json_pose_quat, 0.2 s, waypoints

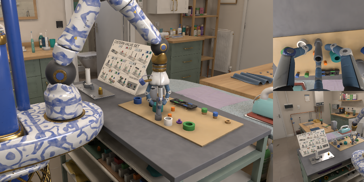R 441 -118 85, 1 0 -100, 51 86 1, 41, tips 0 -29 147, 25 14 147, -25 15 147. Base. Camera -250 -947 503, 54 78 -32, 82 -57 0
{"arm": {"position": [0.441, -0.118, 0.085], "rotation": [0.006, 0.263, 0.965, 0.002], "gripper": 0.041, "thumb": [0.000, -0.029, 0.147], "index": [0.025, 0.014, 0.147], "middle": [-0.025, 0.015, 0.147]}, "base": [0.000, 0.000, 0.000]}

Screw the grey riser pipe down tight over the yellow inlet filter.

{"arm": {"position": [0.441, -0.118, 0.052], "rotation": [0.007, 0.263, 0.965, 0.002], "thumb": [0.000, -0.029, 0.146]}}
